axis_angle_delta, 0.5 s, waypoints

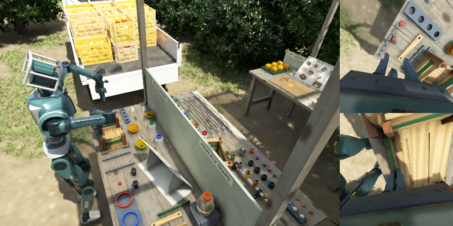R 287 17 88, 0 0 -100, 100 0 0, 5. L 387 328 215, 0 0 -100, 37 -93 0, 40. Base. Camera 268 -1409 1297, 33 72 -61, 91 -41 0

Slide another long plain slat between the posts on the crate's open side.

right position: 0.0 0.0 -0.9; rotation: 0.89 -0.44 -0.11 0.1; gripper: 2.2
left position: 0.0 0.0 0.0
base: 0.0 0.0 0.0
